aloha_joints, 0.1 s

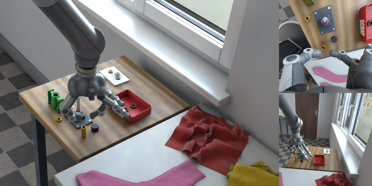R joints 8 23 -19 124 3 40 0, 454 -180 78, 0 0 -100, 69 -73 0, 23, tips 0 -24 158, 30 125 157, 0 22 160, -30 125 157. Torso joints 669. Base. Camera -487 -713 1007, 74 29 -60, 42 -91 8
[0.135, 0.402, -0.331, 2.167, 0.049, 0.704, -0.002, 0.15, 0.000, -0.024, 0.158, 0.030, 0.125, 0.157, 0.000, 0.022, 0.160, -0.030, 0.125, 0.157, 0.669, 0.000, 0.000, 0.000]

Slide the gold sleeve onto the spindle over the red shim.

[0.134, 0.416, -0.344, 2.182, 0.080, 0.666, 0.048, 0.15, 0.000, -0.024, 0.158, 0.030, 0.125, 0.157, 0.000, 0.022, 0.160, -0.030, 0.125, 0.157, 0.669, 0.000, 0.000, 0.000]
